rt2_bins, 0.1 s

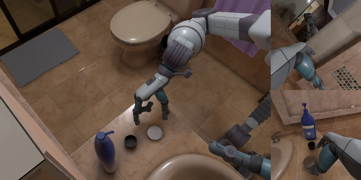R 537 -390 64, 31 50 -81, 86 -52 1, 56, tips 22 6 153, 22 110 155, 8 54 93. L 691 -122 452, 61 -79 -11, -79 -61 1, 119, tips 21 14 152, 30 -130 154, 6 -130 154. Camera 835 -184 867, -36 -36 -86, -73 68 2

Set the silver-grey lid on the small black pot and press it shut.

0 130 131 123 127 129 130 135 128 128 128 128 128 128 128 128 128 128 128 128 128 128 128 0 128 128 128 128 128 128 128 128 128
